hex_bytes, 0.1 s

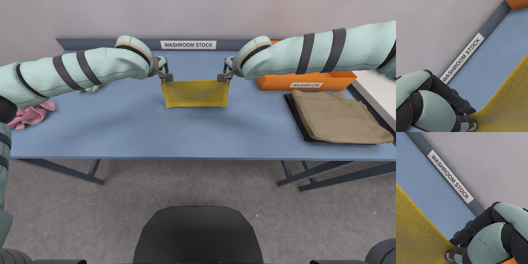R 108 322 438, -3 97 23, -11 -24 97, 0, tips 14 30 105, 18 43 106, 3 43 106. L -123 322 439, 3 97 23, -12 23 -96, 0, tips 12 -30 105, 18 -42 105, 2 -43 106. Base. Head 0 46. Camera 1274, 0 85 53, 100 0 0

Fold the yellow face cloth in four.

80D7B47FA82A8037FDFFF80080080080080080080080080080D8497F47ED8037FEFFF800800800800800800800800800800800800800800
